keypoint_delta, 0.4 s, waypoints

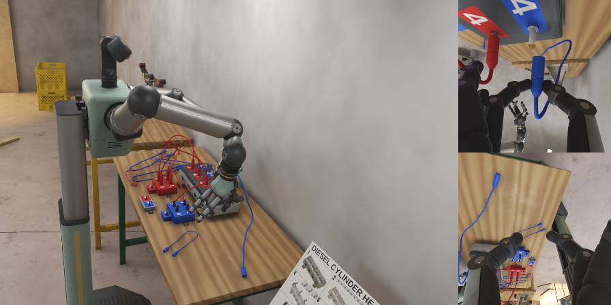R 26 694 1161, -14 98 16, -78 -1 -63, 33, tips 0 -26 145, 23 100 131, 0 25 146, -23 102 129. L 82 826 1711, 4 56 -83, 100 -1 4, 11, tips 0 19 144, 23 -78 145, 0 -10 146, -23 -78 146. Base. Camera 1026, 3 38 92, 100 -9 0

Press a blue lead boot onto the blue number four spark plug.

R500500500504500502497500497t500500500i500503497m500500500r500499500 L489514505488487493511487493t500480492i500501500m500529484r500500500 B500500500
